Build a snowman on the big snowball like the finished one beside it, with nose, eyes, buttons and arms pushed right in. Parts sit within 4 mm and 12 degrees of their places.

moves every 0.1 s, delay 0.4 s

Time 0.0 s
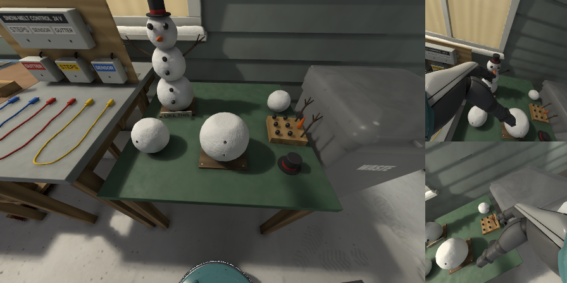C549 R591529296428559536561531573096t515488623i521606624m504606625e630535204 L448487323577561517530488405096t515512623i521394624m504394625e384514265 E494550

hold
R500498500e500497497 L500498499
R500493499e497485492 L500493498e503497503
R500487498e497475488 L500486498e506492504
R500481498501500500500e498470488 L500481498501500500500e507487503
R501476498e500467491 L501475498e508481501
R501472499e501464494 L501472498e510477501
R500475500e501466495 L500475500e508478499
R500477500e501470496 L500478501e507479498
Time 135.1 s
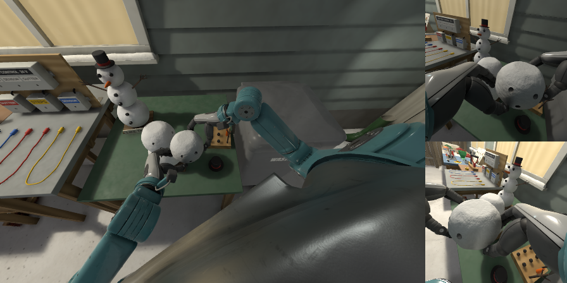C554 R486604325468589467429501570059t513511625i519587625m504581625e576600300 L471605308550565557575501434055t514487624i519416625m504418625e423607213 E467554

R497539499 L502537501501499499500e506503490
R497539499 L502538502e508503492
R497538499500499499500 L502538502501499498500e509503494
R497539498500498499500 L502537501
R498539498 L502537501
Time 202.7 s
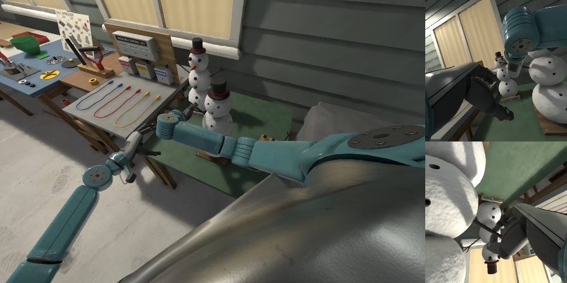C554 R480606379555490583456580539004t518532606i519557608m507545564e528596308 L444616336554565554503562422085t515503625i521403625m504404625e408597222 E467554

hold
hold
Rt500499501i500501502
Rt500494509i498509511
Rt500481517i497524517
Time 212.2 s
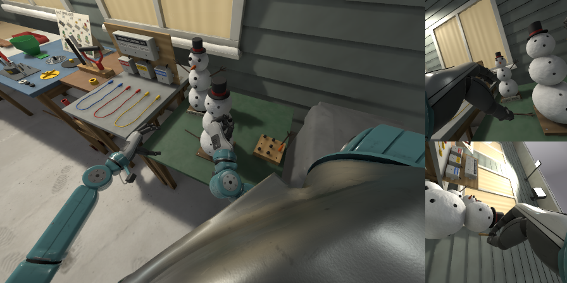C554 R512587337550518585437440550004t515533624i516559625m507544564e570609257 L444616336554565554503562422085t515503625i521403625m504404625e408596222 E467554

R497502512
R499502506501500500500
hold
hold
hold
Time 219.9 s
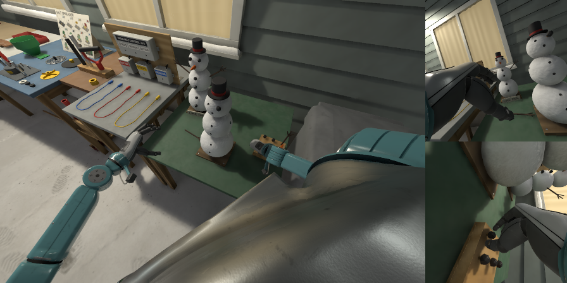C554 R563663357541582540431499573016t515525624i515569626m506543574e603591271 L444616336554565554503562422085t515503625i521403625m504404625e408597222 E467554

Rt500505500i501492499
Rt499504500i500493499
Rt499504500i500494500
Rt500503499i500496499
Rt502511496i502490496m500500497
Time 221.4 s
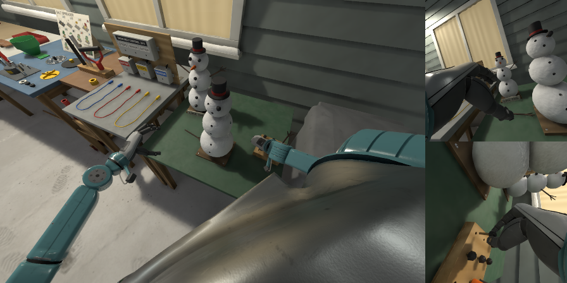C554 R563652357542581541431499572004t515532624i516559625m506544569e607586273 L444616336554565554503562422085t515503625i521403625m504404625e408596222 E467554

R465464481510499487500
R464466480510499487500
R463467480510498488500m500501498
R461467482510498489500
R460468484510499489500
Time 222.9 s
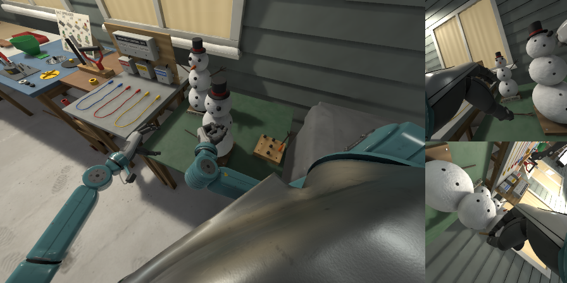C554 R508598338570518569429510570005t516532624i516559625m507545562e556612277 L444616336554565554503562422085t515503625i521403625m504404625e408596222 E467554

R479486520508500489500
R496496520505499493500
R506502516503499496500
R506503508e508499508
hold
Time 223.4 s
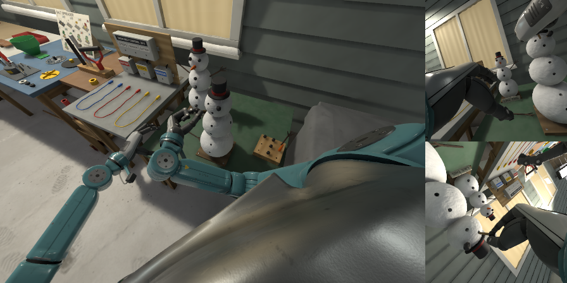C554 R485582345571487569432515572005t516532624i516559625m507545562e533608285 L444616336554565554503562422085t515503625i521403625m504404625e408596222 E467554

hold
R501500500
hold
hold
hold
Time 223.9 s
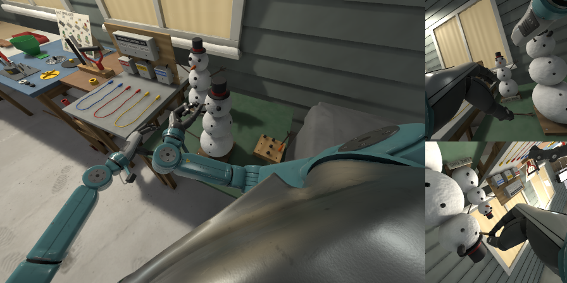C554 R486582350570481569433516572005t516532624i516559625m507545562e534607290 L444616336554565554503562422085t515503625i521403625m504404625e408596222 E467554

R502500502499500501500
R505500503
R506501504
R505502504
R505503504
R505504504
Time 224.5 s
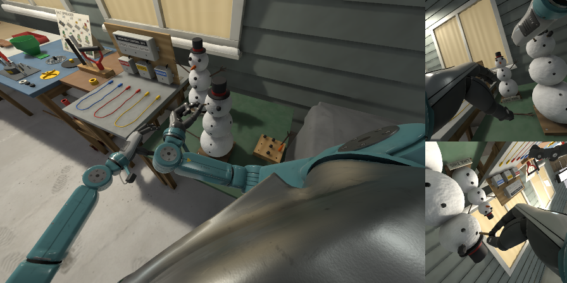C554 R487582350570482569433516572005t516532624i516559625m507545562e534607290 L444616336554565554503562422085t515503625i521403625m504404625e408597222 E467554

R507504505
R508504506
R508505506502500498500
R506506506503500497500
R504504503
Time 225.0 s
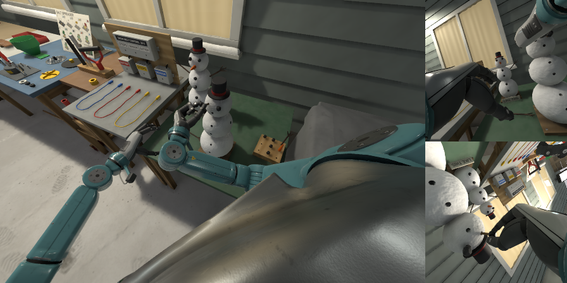C554 R489584353570482569432516572005t516532624i516559625m507545562e537607291 L444616336554565554503562422085t515503625i521403626m504404625e408597222 E467554

R501501501501500499500t501514496i503486495
R500500500t500505499i501495499
Rt500499500i500501500
Rt500499500i499501500
Rt500498500i499501500
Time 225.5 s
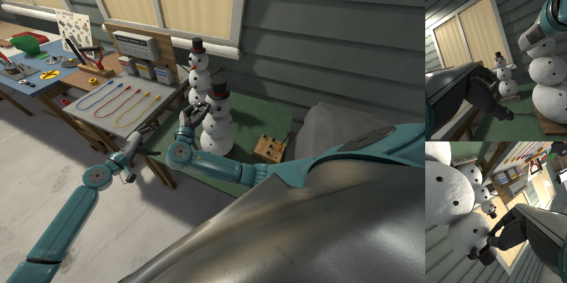C554 R493586355569478569433516572005t516532624i516559625m507545562e542608292 L444616336554565554503562422085t515503625i521403625m504404625e408597222 E467554

Rt500498500i499502500
Rt500494500i499507500m500500502
Rt500493500i500508500
Rt500496500m500499507
Rm500499504
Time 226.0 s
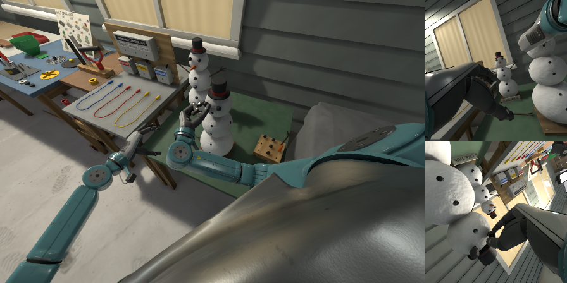C554 R493586355569478569433516573009t515530624i515561626m507545562e542608292 L444616336554565554503562422085t515503625i521403625m504404625e408597222 E467554

Rm500499508
hold
Rm500500505
hold
hold
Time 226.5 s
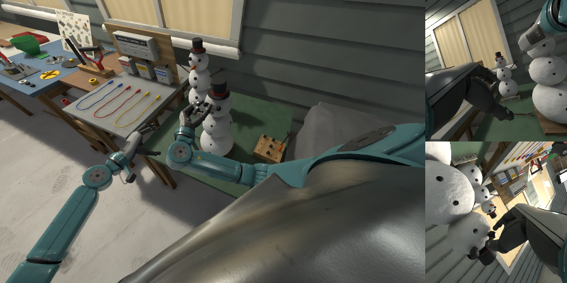C554 R493586355569478569433516573018t515524624i515569626m507544568e542608292 L444616336554565554503562422085t515503625i521403626m504404625e408596222 E467554

R491499492
R484499484
R483502477497501503500
R490507473495502506500
R507517472492503509500
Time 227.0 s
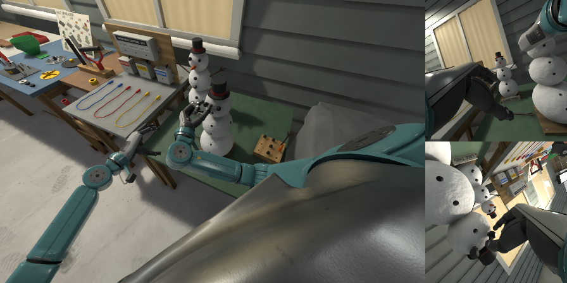C554 R492586355569478569433516573018t515524624i515569626m507543574e542608292 L444616336554565554503562422085t515503625i521403625m504404625e408597222 E467554

R524527475489504511500
R536532480489505511500e528508479
R540533485490505511500e535506482
R542533489490504510500e539504483
R544533493490504510500e541502484
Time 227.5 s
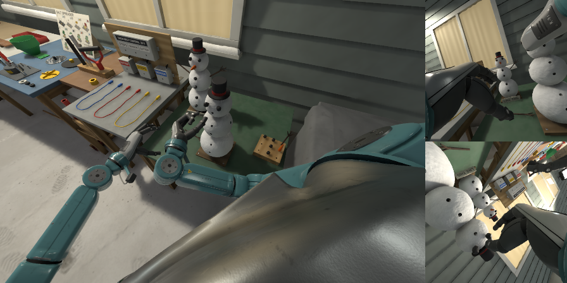C554 R490591342573491568434516573018t515524624i515569626m507543574e536609284 L444616336554565554503562422085t515503625i521403625m504404625e408596222 E467554

R545533497491504510500
R544533502491505510500
R543532508491505510500
R543531515492504510500
R542530521493504511500
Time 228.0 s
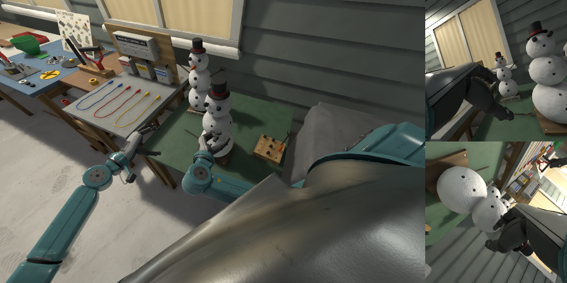C554 R510608335577516562436517575018t515524624i515569626m507543574e555612274 L444616336554565554503562422085t515503625i521403626m504404625e408597222 E467554

R541529527493504512500
R539527531493504513500e533484510
R537525534493504513500
R536524536494504513500
R537524537494503514500
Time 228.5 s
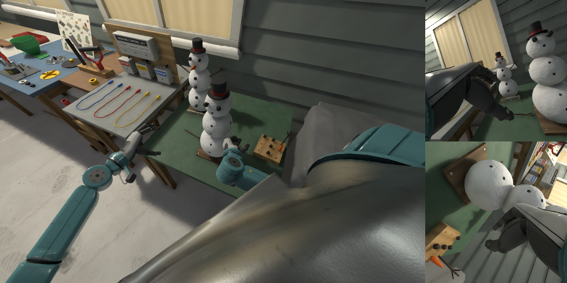C554 R535628342576541551439516577018t515524624i515569626m507543574e577608270 L443616336554565554503562422085t515503625i521403625m504404625e408596222 E467554

R537523537495503515500
R537523537495503516500
R536524534496504517500
R534523531497504517500
R527522524498503512500
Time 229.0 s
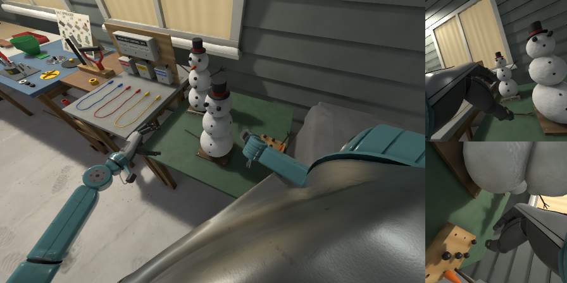C554 R555642360566564540441511580018t515524624i515569626m507543574e591600276 L444616336554565554503562422085t515503625i521403625m504404625e408597222 E467554

R519520516499501507500
R510513508
R504505503
hold
R500501500
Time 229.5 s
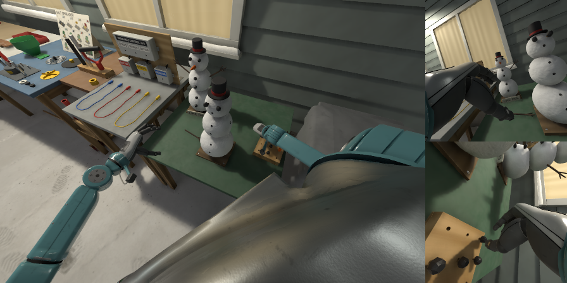C554 R571655376549581531445501583018t515524624i515569626m507543574e598594282 L443616336554565554503562422085t515503625i521403626m504404625e408597222 E467554

hold
hold
hold
R502504501501500500500
R505508502
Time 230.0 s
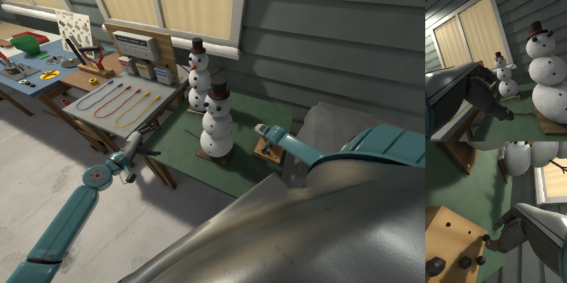C554 R573658377548582531445500583018t515524624i515569626m507543574e597593283 L443616336554565554503562422085t515503625i521403625m504404625e408597222 E467554

R505509502501500500500
R504508502i500498500
R504507502t500501500i500499500
R504506502
R502504501
hold
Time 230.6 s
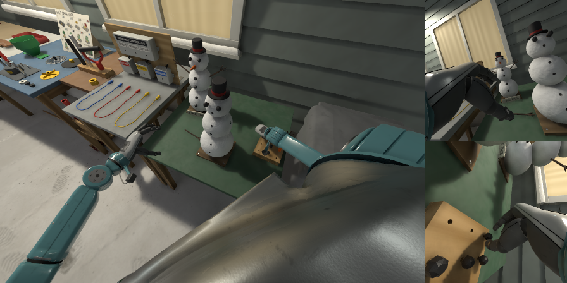C554 R574660378548582532445500583018t515524624i515569626m507543574e596594283 L444616336554565554503562422085t515503625i521403626m504404625e408597222 E467554

hold
Rt500502500i500496500
Rt500504500i500494500
Rt500504500i500494500
Rt500504500i500493500
Rt500504500i501493500
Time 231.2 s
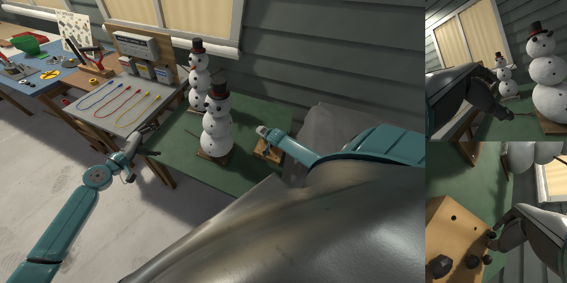C554 R576663379548582533444499583016t515525624i515569626m507543574e596595284 L444616336554565554503562422085t515503625i521403626m504404625e408597222 E467554

Rt500504500i501493500
Rt500501500i501497499
Rt500507498i501491497m500500499
Rt501515495i502484493m500500497
Rt502520493i503480492
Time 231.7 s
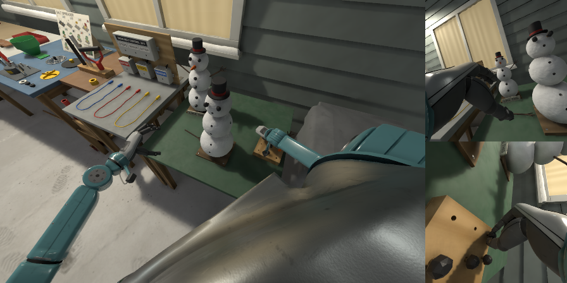C554 R576663379548582533445499583008t515529624i515561626m507544574e596595284 L444616336554565554503562422085t515503625i521403625m504404625e408597222 E467554

R500498500m500500497
R500490500t502519493i504480492m500500497
R500480500m500500497
R499475499m500500497
R496472497501500498500
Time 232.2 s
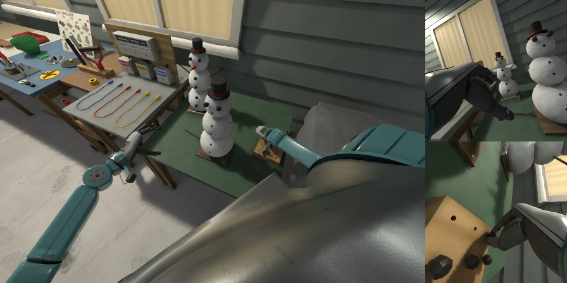C554 R576663379548582533444499583005t516531624i516557625m507544572e596595284 L444616336554565554503562422085t515503625i521403626m504404625e408597222 E467554

R489469491503498495500t505517495i496480491m500500497e510493495
R482466485505497492500t508516495m500500497e507496491
R474466478507497490500
R469468473508497490500t509519494i500481492m500501498
R467470469509496490500
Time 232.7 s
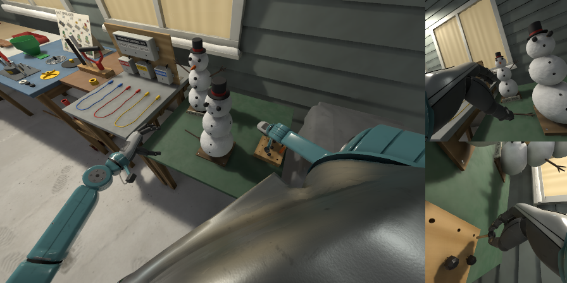C554 R575653378549581533444499583001t512534623i524556626m507544567e600591283 L443616336554565554503562422085t515503625i521403625m504404625e408597222 E467554

R466473468509496490500
R465475467510497491500
R465476467510497492500t500519493i503481492m500500499
R464477467510496492500e483514485
R463477468511496492500e481514487
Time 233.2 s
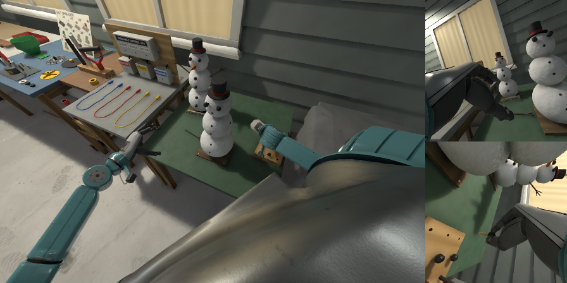C554 R562635367558567546439498579005t518532624i516557626m507545564e600593275 L444616336554565554503562422085t515503625i521403625m504404625e408597222 E467554

R462478470511496492500
R460479472511496493500
R457480476511495493500
R455481480511495493500
R454483483511494493500
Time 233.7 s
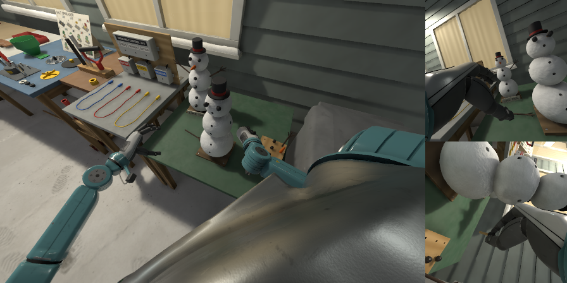C554 R543621350563548561433494574004t519532624i516557626m507545563e591601266 L444616336554565554503562422085t515503625i521403625m504404625e408596222 E467554

R452484486511494493500t499519493e468510504
R451486490513493493500e468509509
R452488495514493492500e471507517
R456492500513492492500e476505521
R463496506512493493500
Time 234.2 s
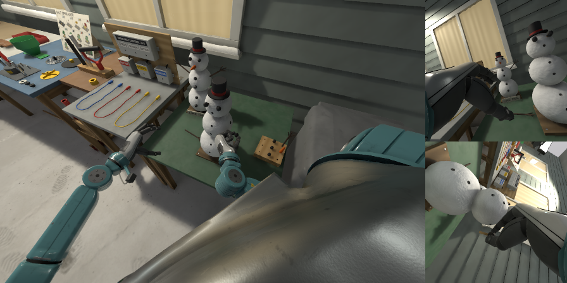C554 R520609338562526574426489566004t519532624i516557626m507545563e575608262 L444616336554565554503562422085t515503625i521403626m504404625e408596222 E467554

R478503512509495495500
R492507516505497497500
R501506513
R502504506500499500500t499519494i504480492
hold
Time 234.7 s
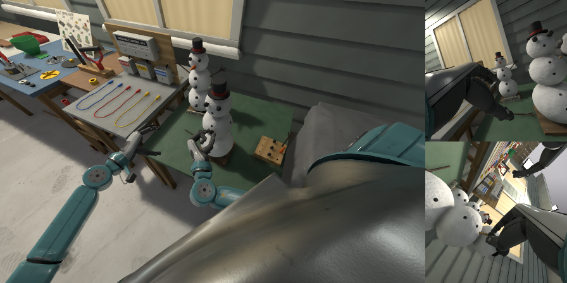C554 R495603336554499584417485553004t518532624i516557626m507545563e560612270 L444616336554565554503562422085t515503625i521403625m504404625e408597222 E467554

hold
hold
Rt507518494i496481491
hold
Rt511517494
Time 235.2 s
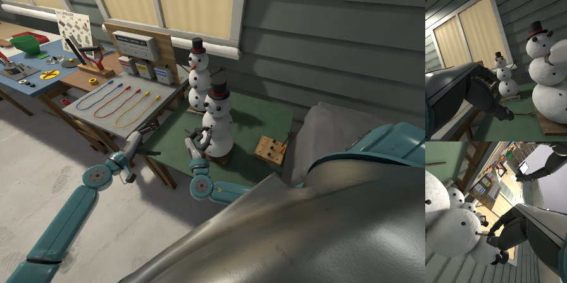C554 R493605341551494586415485550004t515532624i522557626m507545563e560612274 L443616336554565554503562422085t515503625i521403625m504404625e408596222 E467554

hold
Rt511518494i495481491
hold
R500500500501497501500t510518493
R501500500502494503500t509519493i499481491
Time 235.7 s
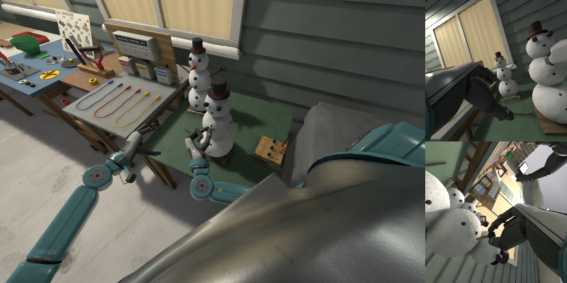C554 R493605341551494586415485550001t511534623i525555626m507545563e560612274 L444616336554565554503562422085t515503625i521403625m504404625e408597222 E467554

R501500500503493503500t506520493i500482492
R501500500503492503500
R501500500503492504500t499520493i503484494
R501500500504493504500
R501500500504493503500t496519493i503483493
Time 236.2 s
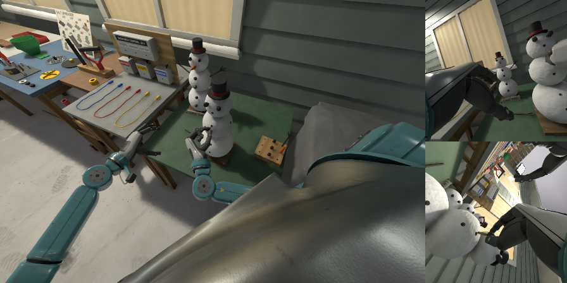C554 R493605341548494588413483546005t520531624i518556626m507545563e562611274 L444616336554565554503562422085t515503625i521403626m504404625e408597222 E467554

R500500500503492503500
R500500500503492504500
R501500501503493503500t497517494i504481492
R502501502503495502500
R502502503502497502500
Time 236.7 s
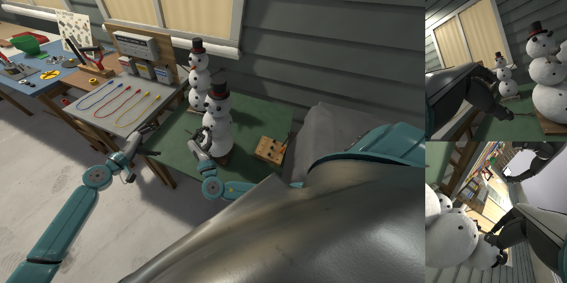C554 R493605341536490593409475533003t523533624i517557626m507545563e570609278 L444616336554565554503562422085t515503625i521403625m504404625e408597222 E467554

R502502504t498517494i499479491
R502503505
R503504506t503517494
R503504506
R505506509
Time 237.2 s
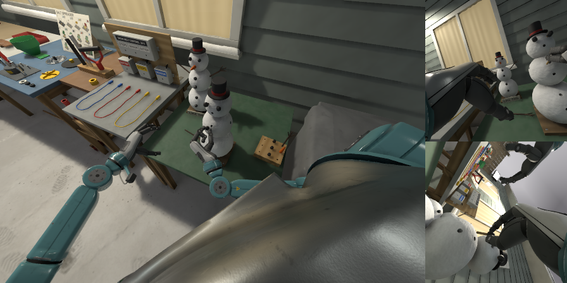C554 R494605342526488596407469521003t519533624i521557626m507545563e575607282 L444616336554565554503562422085t515503625i521403625m504404625e408597222 E467554

R505506510t500512496
R504506509502500499500t498495502i496506502m499499512
R503506506503499498500t498498502i496503502
Rt499500502i497502502
R500501501501500500500t499503501
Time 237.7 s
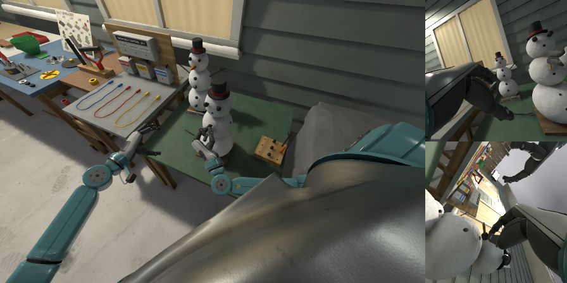C554 R495607345526487596407468521000t517539622i520548623m507545563e576606283 L444616336554565554503562422085t515503625i521403625m504404625e408597222 E467554

Rt500504501
Rt500505500
Rt501504499i501495499
Rt501512496i502487496m500500497
Rt501504498i501494498
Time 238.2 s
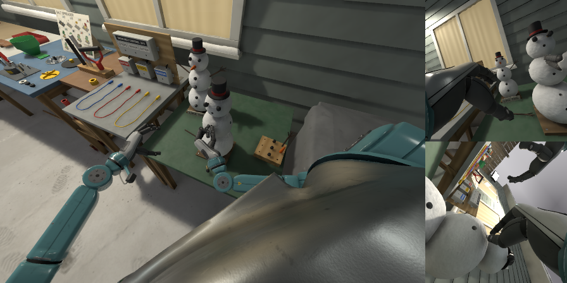C554 R496609348525484596407469519000t515538624i517552626m506544574e577605285 L443616336554565554503562422085t515503625i521403625m504404625e408596222 E467554

Rt500504499i500496499m500500497
R500499499i501497499m501500497
R497495492t500500499i500501500m500500499
R492490484t500491499i499512501m500500502
R489488479497499498500t500485499i498520501m500500504
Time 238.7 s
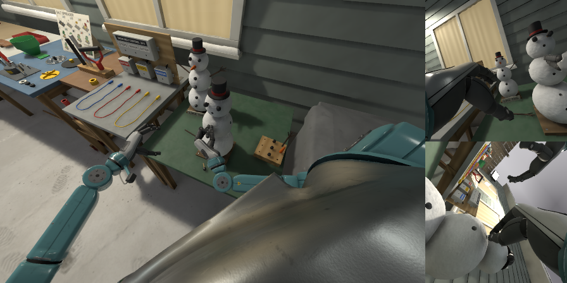C554 R496609348525484595407469519000t515540625i517550625m506544572e577605285 L444616336554565554503562422085t515503625i521403625m504404625e408597222 E467554

R488489478494499496500t500486500
R488493482490499493500i499511499
R490498487486498492500
R492502490485497491500
R494505492485497491500
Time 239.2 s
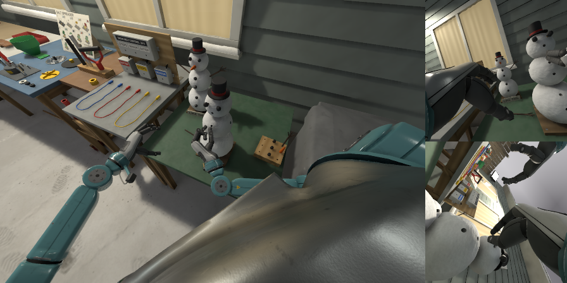C554 R493606342525485596407470519004t515533624i516559626m506544572e576606282 L444616336554565554503562422085t515503625i521403625m504404625e408597222 E467554

R495508494484496492500
R496509495484496493500
R497512495484495493500i500501500
R498514496484494493500
R499517496483494494500
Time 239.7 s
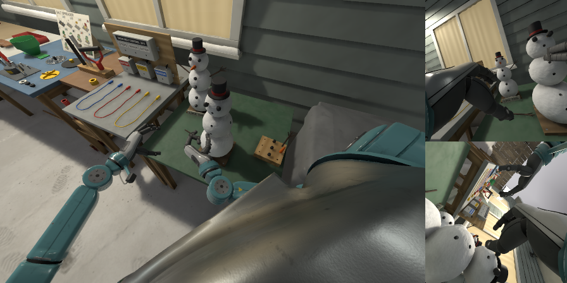C554 R488606335520505598403489521019t515523624i515570625m506544574e574608276 L444616336554565554503562422085t515503625i521403625m504404625e408597222 E467554

R500520496483494495500
R501523496483494495500
R501525496483494496500
R502528496484493497500
R503532496483493498500
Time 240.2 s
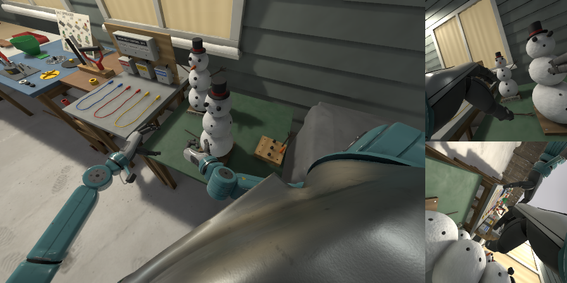C554 R487613333514529595401505513019t515523624i515570625m506544574e574608278 L444616336554565554503562422085t515503625i521403625m504404625e408597222 E467554

R504535496483492499500
R505538496483492500500
R506542495484492502500
R507546494484492503500
R508548494485492505500
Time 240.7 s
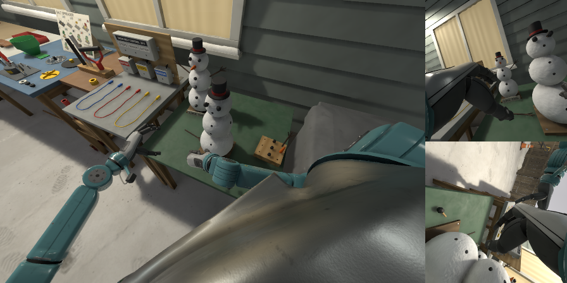C554 R487629330506558581401515496019t515523624i515571625m506544574e578605284 L444616336554565554503562422085t515503625i521403626m504404625e408597222 E467554

R507547497487493506500
R505540502491496505500
R501530507495498503500
R499517507
R499507503
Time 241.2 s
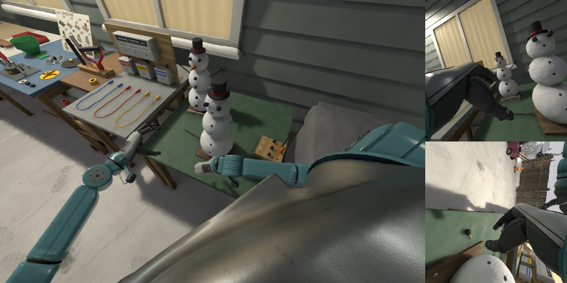C554 R490653326492579561403507478019t515523624i515571625m506544574e586599291 L444616336554565554503562422085t515503625i521403625m504404625e408596222 E467554

R499502500
hold
hold
hold
hold
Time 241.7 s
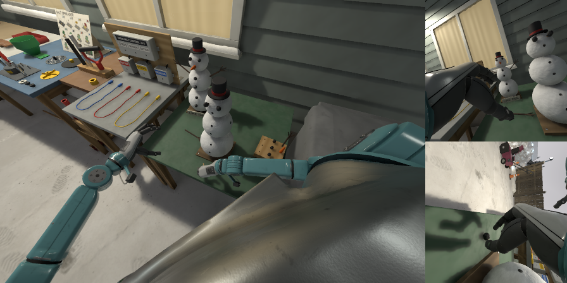C554 R491667328486583554403500474019t515523624i515571625m506544574e585598295 L444616336554565554503562422085t515503625i521403625m504404625e408596222 E467554

R500505502501500501500
R499509504
R498509505501500501500t500505499i500496499
R498508505t500502500i499499500
R499507505t501503500i500497500
R499506504t501509498i501492498m500500498
Rt500501500i500498500m499500500
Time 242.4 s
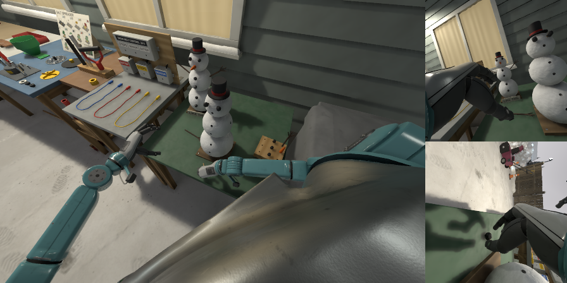C554 R490669329485583554403500474019t515523624i515571625m506544574e583599294 L444616336554565554503562422085t515503625i521403625m504404625e408597222 E467554

R500501501t500497501i500502501m500500501
hold
Rt500502501i500497501
Rt500505500i500495500
Rt500506500i500493500
